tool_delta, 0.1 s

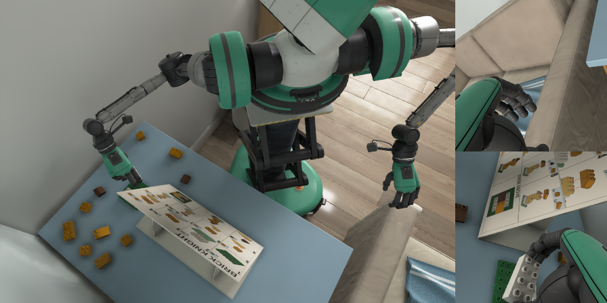R -376 958 413, 0 100 -1, 57 -1 -82, 57, tips 15 11 124, 23 83 125, 7 83 125, -10 43 56, -22 41 51. L 500 968 324, 0 99 -17, -9 17 98, 46, tips 15 -17 124, 21 -77 125, 4 -78 125, -12 -78 122, -27 -80 109. Base. Camera 1782, -4 89 46, 100 4 0

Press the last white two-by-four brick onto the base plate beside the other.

R488510529500500469485t503540490i498478497m499480495r500500500l500500500 L500500500500500500501t500500500i500500500m500499500r500500500l500500500 B500500500
